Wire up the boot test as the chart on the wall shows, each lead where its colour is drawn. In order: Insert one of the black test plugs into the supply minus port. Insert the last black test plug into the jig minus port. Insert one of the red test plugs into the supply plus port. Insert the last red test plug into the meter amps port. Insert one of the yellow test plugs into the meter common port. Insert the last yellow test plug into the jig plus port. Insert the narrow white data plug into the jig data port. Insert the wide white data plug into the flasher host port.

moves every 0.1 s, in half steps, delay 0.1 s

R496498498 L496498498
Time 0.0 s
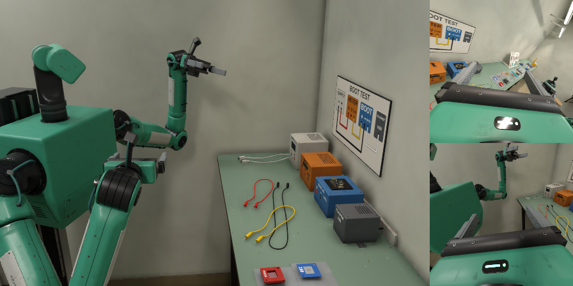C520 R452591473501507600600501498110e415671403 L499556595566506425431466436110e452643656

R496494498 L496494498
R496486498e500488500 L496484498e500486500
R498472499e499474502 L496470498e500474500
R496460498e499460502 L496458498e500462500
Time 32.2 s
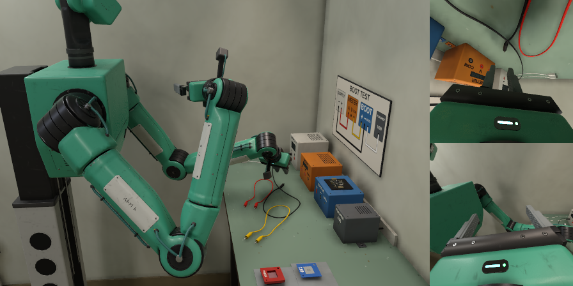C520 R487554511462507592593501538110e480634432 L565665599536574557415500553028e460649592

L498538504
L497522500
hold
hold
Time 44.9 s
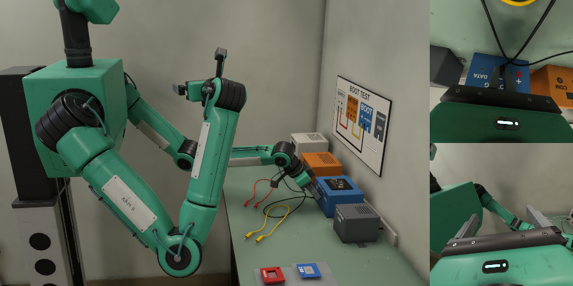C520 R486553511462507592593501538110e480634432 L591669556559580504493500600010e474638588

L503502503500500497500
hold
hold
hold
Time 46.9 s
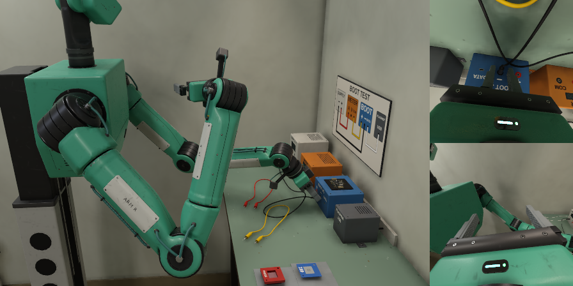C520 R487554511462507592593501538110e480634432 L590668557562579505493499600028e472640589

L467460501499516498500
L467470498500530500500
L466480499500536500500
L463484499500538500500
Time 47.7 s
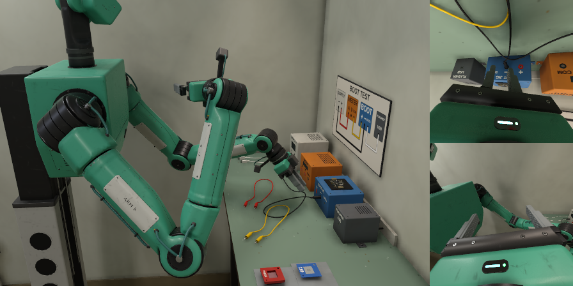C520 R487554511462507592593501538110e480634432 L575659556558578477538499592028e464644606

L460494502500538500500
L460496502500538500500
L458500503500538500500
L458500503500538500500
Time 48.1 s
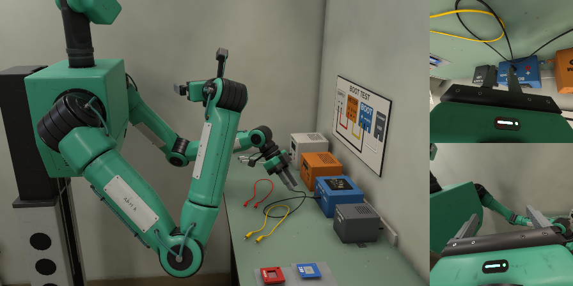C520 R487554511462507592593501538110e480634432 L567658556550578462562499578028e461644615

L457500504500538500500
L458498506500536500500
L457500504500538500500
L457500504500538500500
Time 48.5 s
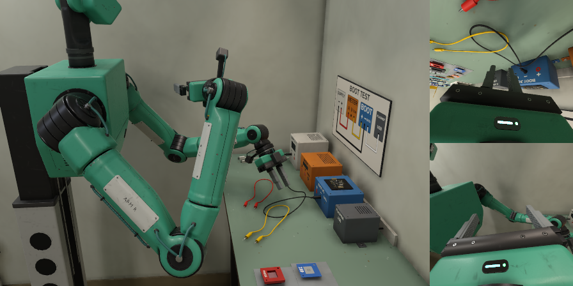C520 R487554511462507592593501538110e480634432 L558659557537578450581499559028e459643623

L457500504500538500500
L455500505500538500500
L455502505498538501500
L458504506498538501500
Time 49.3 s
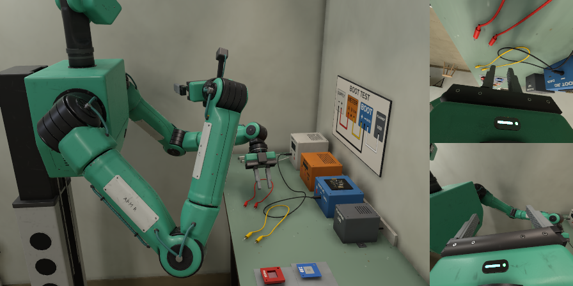C520 R487554511462507592593501538110e480634432 L541661559505577437600499507028e457640631

L464522506500538500500
L471526506500536500500
L480526504500532500500
L486524501500528500500
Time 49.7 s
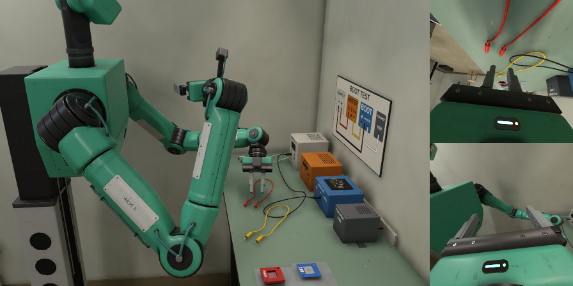C520 R487554511462507592593501538110e480634432 L535666560488577437598499481028e458638631

L492524499501518502500
L496524501503508500500
L498516501502502499500
hold
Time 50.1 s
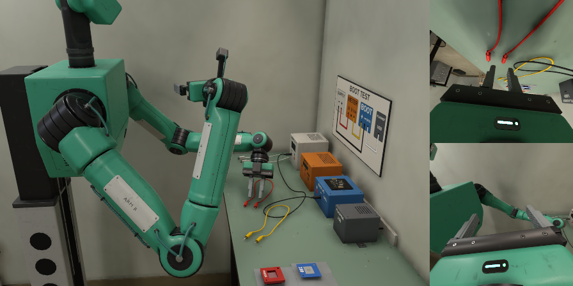C520 R487554511462507592593501538110e480634432 L534671560483577439596500472028e459638630

L497498500500500500500
hold
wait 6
L500500500
hold
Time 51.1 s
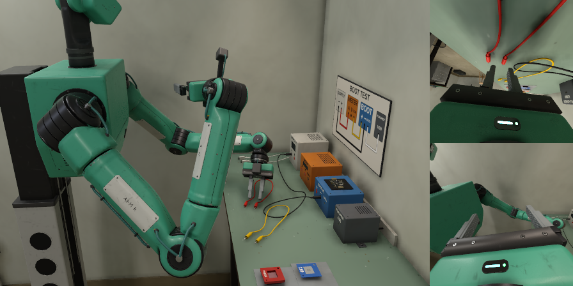C520 R487554511462507592593501538110e480634432 L534671560483577439596500472028e460638630

L499498498
hold
hold
L501510494
L504522489498498501500
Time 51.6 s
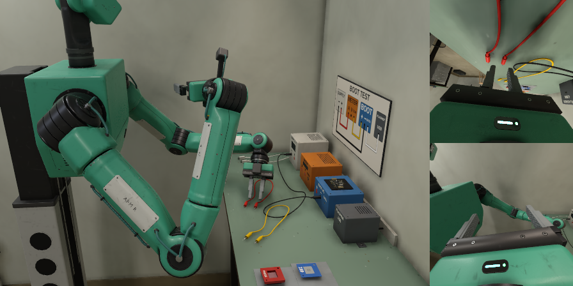C520 R487554511462507592593501538110e480634432 L535672560483577439596500472028e460638629

L502526490
L499524496
L497516500
L497508500
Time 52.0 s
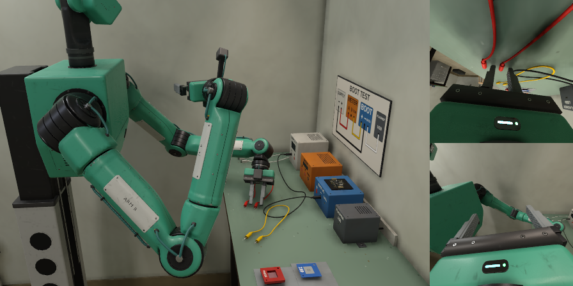C520 R487554511462507592593501538110e480634432 L535677558482576438596500473028e459640627

L498502501
L498502501502500499472
hold
hold
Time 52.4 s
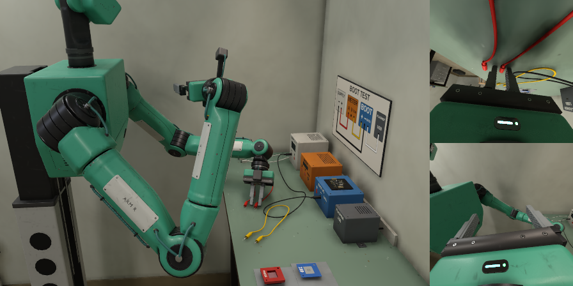C520 R486554511462507592593501538110e480634432 L535677559483577438596500473010e459640628

hold
hold
hold
L500480500500496500500
L504460505500490500500
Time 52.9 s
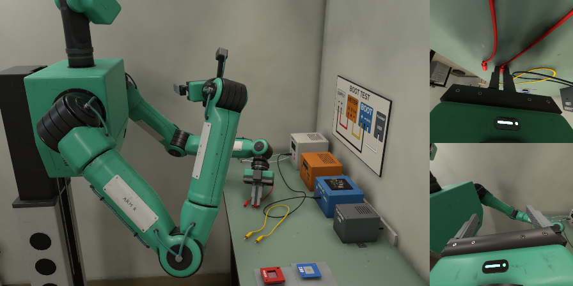C520 R487554511462507592593501538110e480634432 L535676559483577438597500474009e459640628

L511450520499480498500
L515454534499470498500
L519466549498464501500
L523478556498462501500
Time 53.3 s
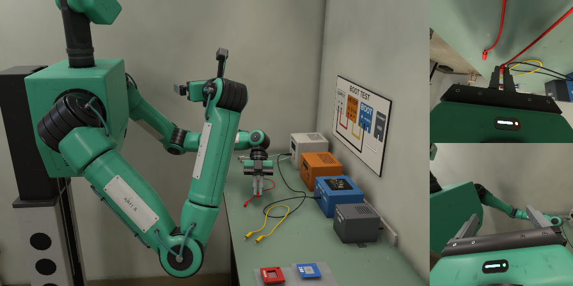C520 R486554511462507592593501538110e480634432 L538667565496577436600500493009e456639634

L525490559499462498500
L527494561499462498500
L527498561500462500500
L527500561500462500500
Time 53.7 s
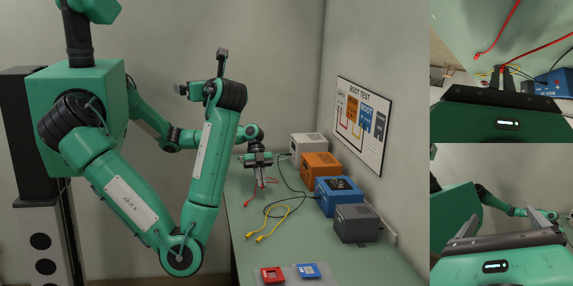C520 R487554511462507592593501538110e480634432 L544666578513577437598500521009e450639639

L526500564500462500500
L526498564500462500500
L525498562499462498500
L525500562499462498500
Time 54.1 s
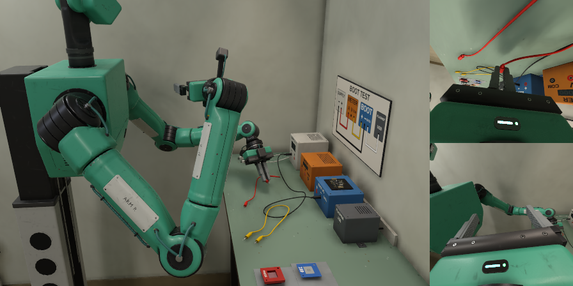C520 R487554511462507592593501538110e480634432 L550666591530576443588500547009e444639643

L525498562500464500500
L525498565500462500500
L523498564500462500500
L523498564500462500500
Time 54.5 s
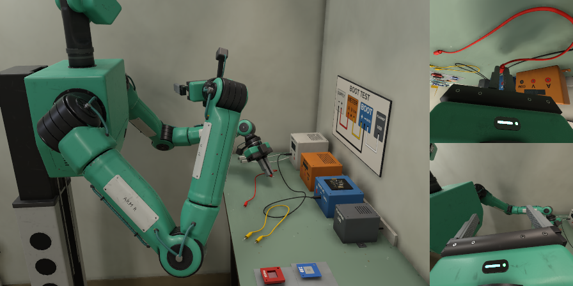C520 R487554511462507592593501538110e480634432 L555666605545576453572500569009e441639646

L523498564500462500500
L525500565502462499500e495506494
L522500565502462499500
L522498565500462500500
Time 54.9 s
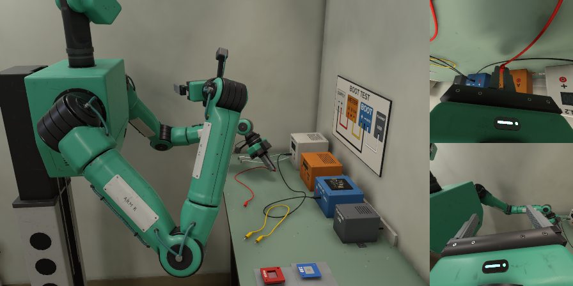C520 R487554511462507592593501538110e480634432 L560667618556576468551499586009e439640646

L522498565500462500500
L525498565500462500500
L523498564500462500500
L525500562500462500500
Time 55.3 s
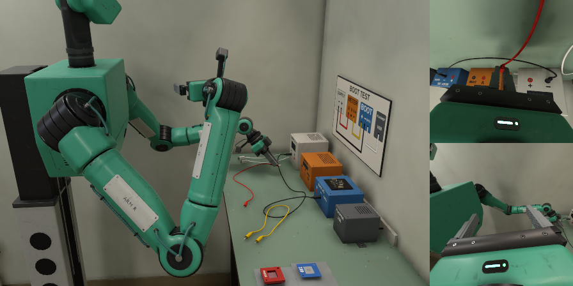C520 R487554511462507592593501538110e480634432 L566667632562577484525500597009e440640645

L526502561502464499500
L530504558502464499500
L529506546500468500500
L527508530500474500500
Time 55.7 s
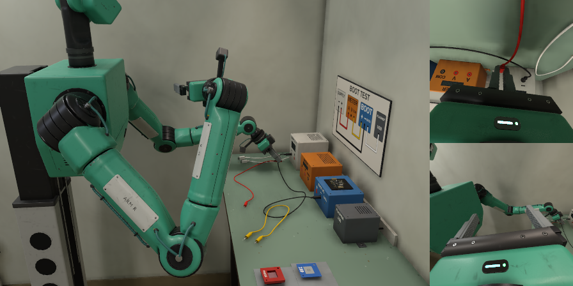C520 R487554511462507592593501538110e480634432 L572668644564576500500500600009e445640641

L523510515500486500500
L519508505
L511504501
L503500500502500499500
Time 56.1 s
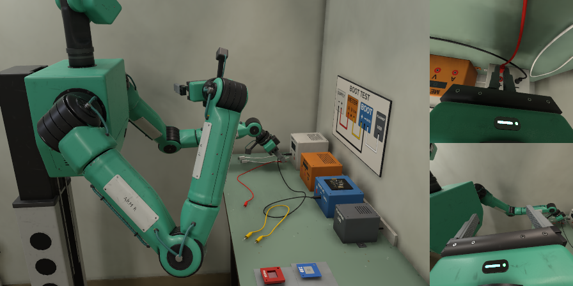C520 R487554511462507592593501538110e480634432 L576671647564577504494500600009e449640639

hold
hold
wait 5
L500496500
L503492500
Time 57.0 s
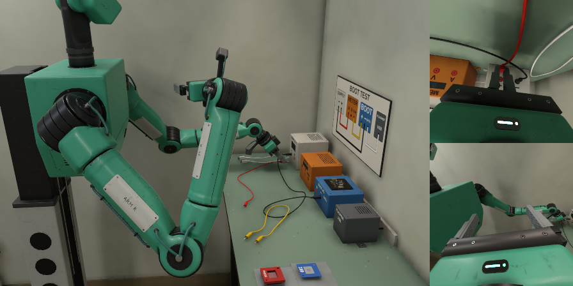C520 R487554511462507592593501538110e480634432 L576671647565576505494499600009e449640639

L506490501
L507488502
L505490503
L505490503
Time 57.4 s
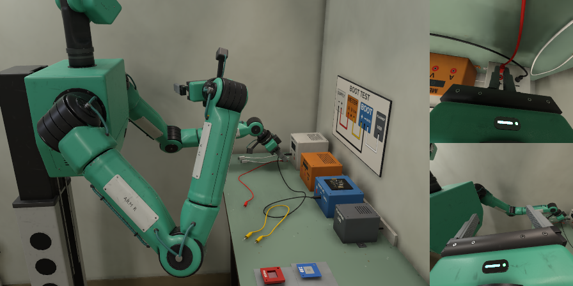C520 R487554511462507592593501538110e480634432 L578669647565576505494499600009e451639639

L505490503
L507490502
L508494501
L510496500
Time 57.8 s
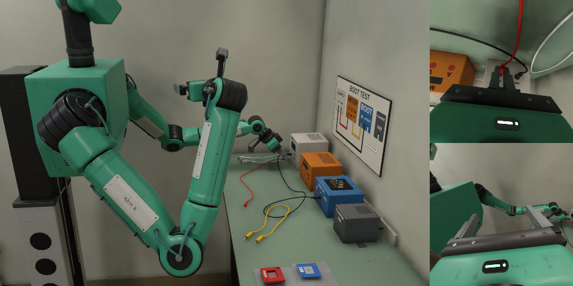C520 R487554511462507592593501538110e480634432 L579668648565576505494499600009e453637639

L510496500
L509496498
L510496497
L510498500
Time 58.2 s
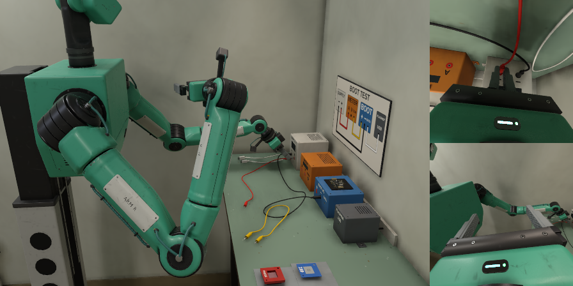C520 R487554511462507592593501538110e480634432 L582668648565576504494500600009e455636638

L511496501
L511496501
L514496501
L514496501
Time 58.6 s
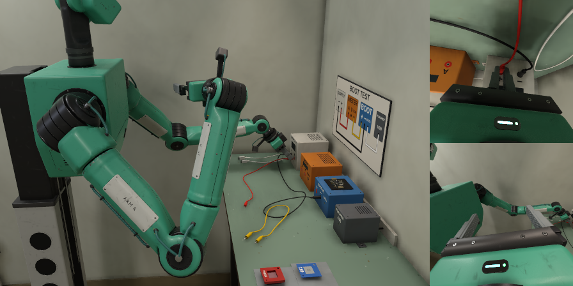C520 R486554511462507592593501538110e480634432 L584668648564577504494500600009e457635637

L517496502
L520496502
L520496502
L523496502
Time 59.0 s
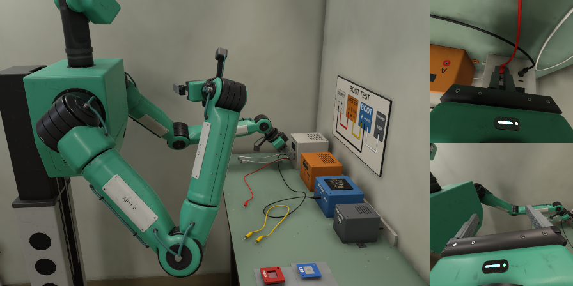C520 R486554511462507592593501538110e480634432 L585668648563578504494500600010e459634636

L527496504
L501502502500500500500
L501500502502500496500
hold
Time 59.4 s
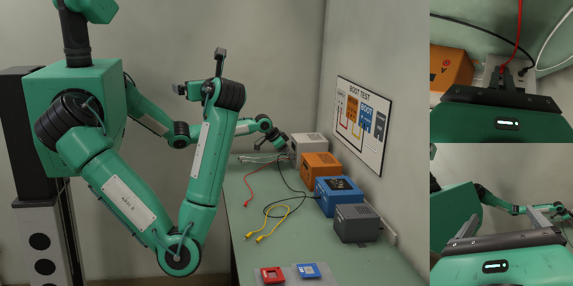C520 R487554511462507592593501538110e480634432 L585668648562578504494500600010e459634636

hold
hold
hold
L502498499501500494500
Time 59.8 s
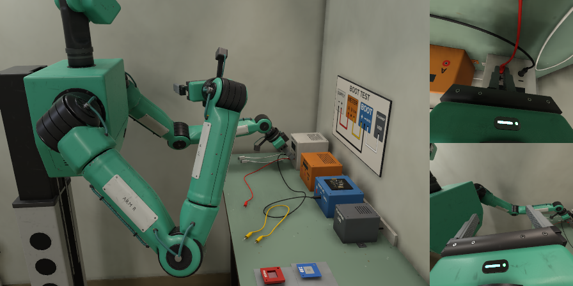C520 R486554511462507592593501538110e480634432 L585668648563578504494499600010e459634636

L499498498
L497496500
hold
hold
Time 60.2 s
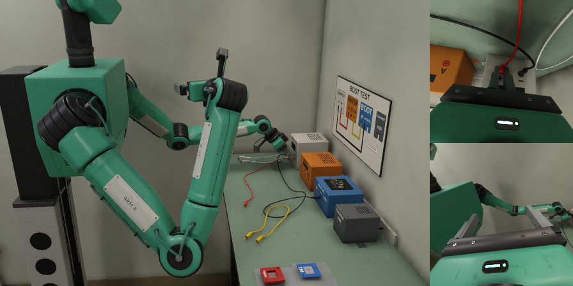C520 R487554511462507592593501538110e480634432 L585668648564577505494499600010e458635636

hold
L499496498499500498518
hold
L497498500
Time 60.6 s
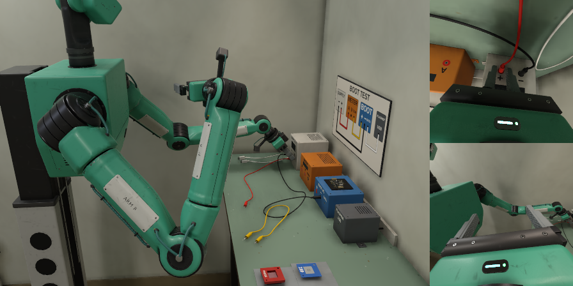C520 R486554511462507592593501538110e480634432 L585667648565576504493500600028e458635636

hold
hold
hold
L495494497
L483476495
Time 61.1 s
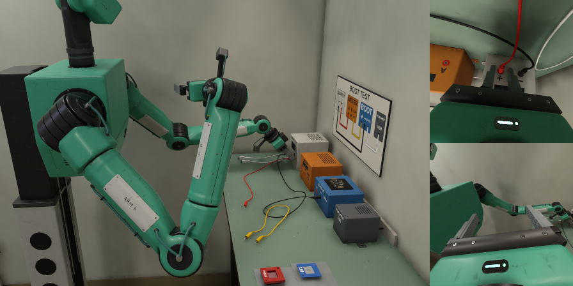C520 R487554511462507592593501538110e480634432 L585668648565576504493500600028e458635637

L471458490500504500500
L460452476500518500500
L455458457500532500500
L453470445500538500500
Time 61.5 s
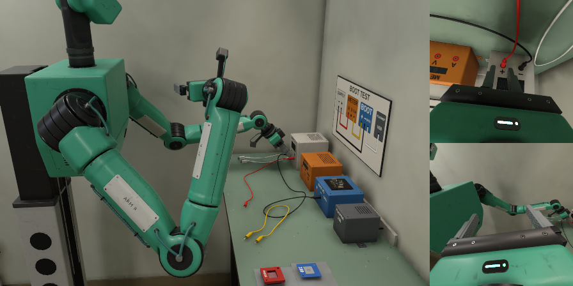C520 R487554511462507592593501538110e480634432 L579660645565576499502500600028e451636642

L455482436500540500500
L456490430500540500500
L457496429500540500500
L456498427500540500500
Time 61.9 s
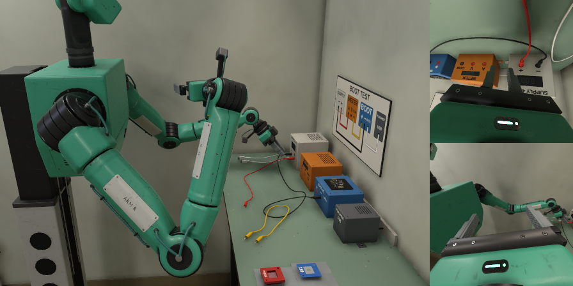C520 R487554511462507592593501538110e480634432 L570657631562576481530500595028e445637645

L457500429500540500500
L456500427500542500500
L456498427500542500500
L456500427500540500500
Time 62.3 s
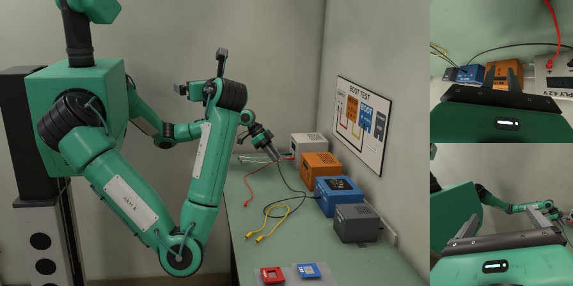C520 R487554511462507592593501538110e480634432 L561657616554576464556499583028e442637647

L455500429500540500500
L455498429500540500500
L454498431500540500500
L456498430500540500500
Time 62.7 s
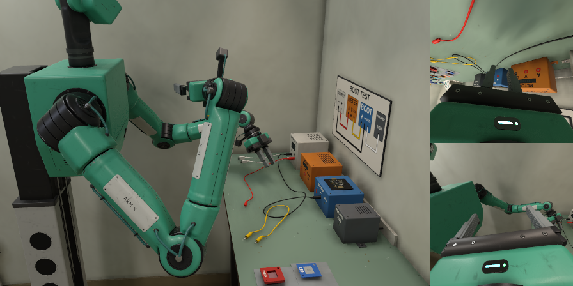C520 R487554511462507592593501538110e480634432 L552657602541576450578499563028e442638647

L454500431500540500500
L456498433500540500500
L454500431500540500500
L454500431500540500500
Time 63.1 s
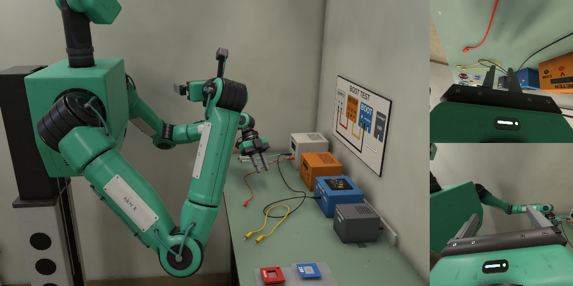C520 R487554511462507592593501538110e480634432 L543657587525576440593499538028e444638645

L453500433500540500500e521506475
L453500433502540499500
L454504434502540499500
L455514436501540502500
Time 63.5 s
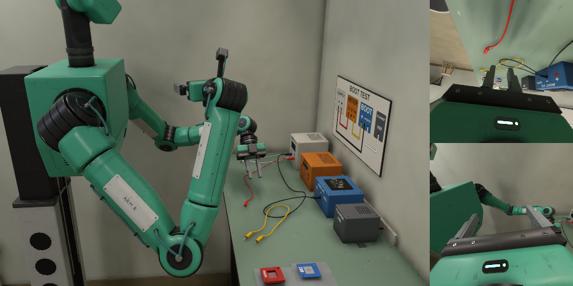C520 R487554511462507592593501538110e480634432 L534658573507576436600499509028e448639640

L459524443501538502500
L469534458500534500500
L477540475500530500500
L487538487500520500500
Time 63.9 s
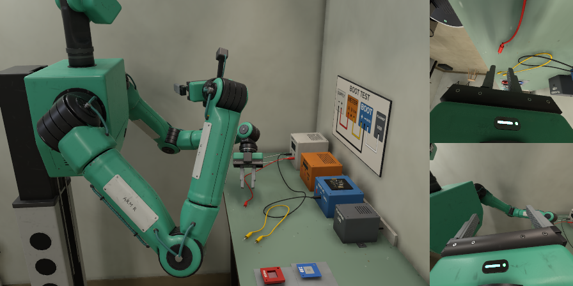C520 R487554511462507592593501538110e480634432 L527664563489576436598500483028e451640636

L493532495
L497518500502502499500
L498506501
hold
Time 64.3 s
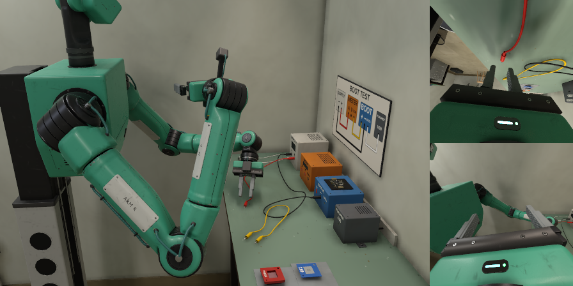C520 R487554511462507592593501538110e480634432 L526670562485577438597499476028e451641635

hold
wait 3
L497514500498498501500
L499528498
L499532498
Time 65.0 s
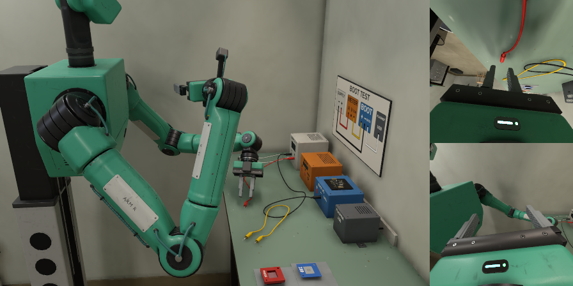C520 R487554511462507592593501538110e480634432 L526672562485576437597500477028e450642634

L500526500
L497518500
L497508500
hold
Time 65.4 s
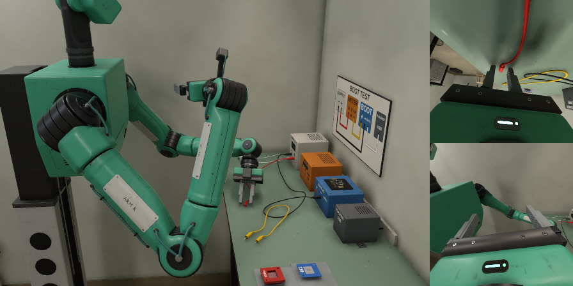C520 R487554511462507592593501538110e480634432 L526677562485576437597500477028e450643633

L500500500
L500500500500500500473
hold
hold
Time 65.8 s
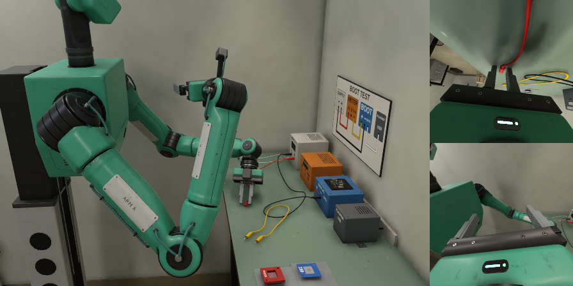C520 R486554511462507592593501538110e480634432 L526677562485576437597500477010e450643633

hold
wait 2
L500480500502494499500
L504460502502488499500
L509450508500478500500
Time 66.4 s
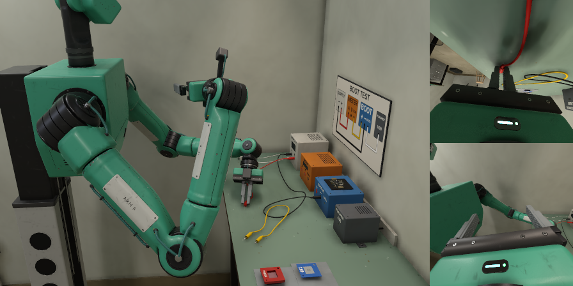C520 R487554511462507592593501538110e480634432 L526675562487577437598500480010e450642634

L517452517498468501500
L524462527497462500500
L531472532497462500500
L535482536500462500500
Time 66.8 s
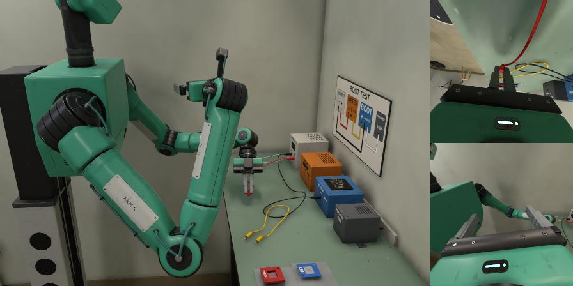C520 R486554511462507592593501538110e480634432 L530666566502576435600500503010e446642638

L540488540500460500500
L538494541500460500500
L538496541500460500500
L538496541499460498500
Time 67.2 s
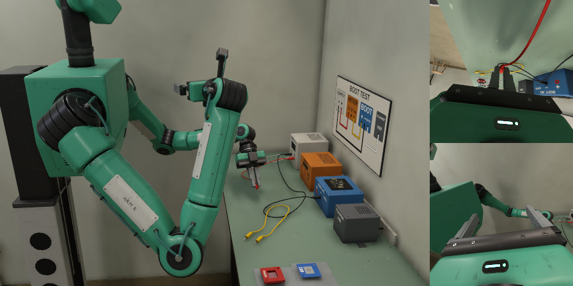C520 R487554511462507592593501538110e480634432 L539665574520576439595501531010e443642640

L538498541499460498500
L537498542500460500500
L537498542500460500500e495510491
L537498542500460500500
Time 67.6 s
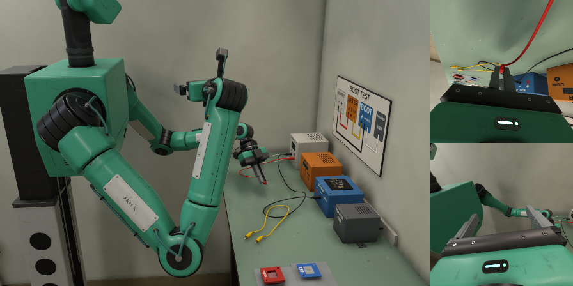C520 R487554511462507592593501538110e480634432 L547664583537576447582500557010e441643640

L536500541500462500500
L535498543500462500500
L535500543500462500500
L535498543500460500500
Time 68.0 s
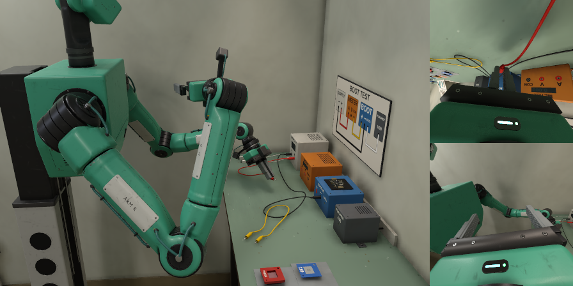C520 R487554511462507592593501538110e480634432 L555665592550576459563501578010e441645638

L535498543500460500500
L535498543502460499500
L535500543502460499500
L537500545500460500500
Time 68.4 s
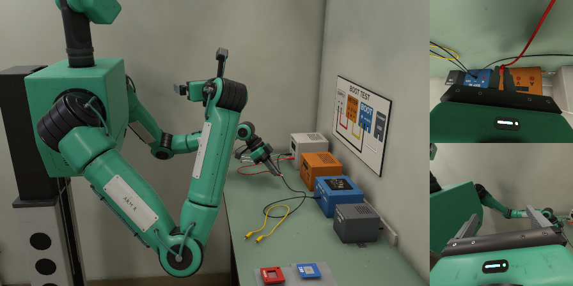C520 R487554511462507592593501538110e480634432 L563665602560576476538500593010e443646634

L537500542500460500500
L537502539500462500500
L536506535500462500500
L534506529502466499500
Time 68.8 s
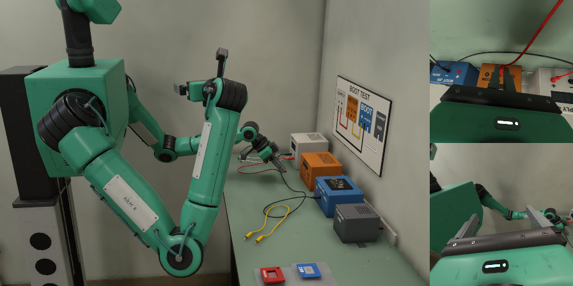C520 R487554511462507592593501538110e480634432 L571666611564577493510501600010e448647628

L528506518502474499500
L522508511500486500500
L518508506500494500500
L511506501
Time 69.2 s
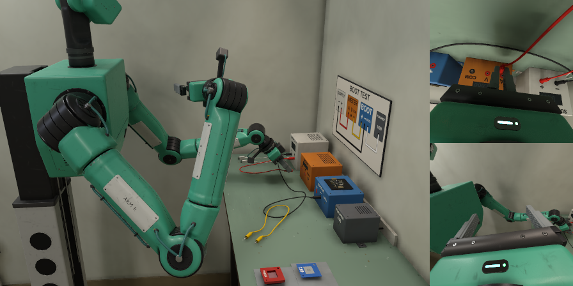C520 R487554511462507592593501538110e480634432 L577668615564577504494500600010e453646623

hold
hold
L497496500
hold
hold
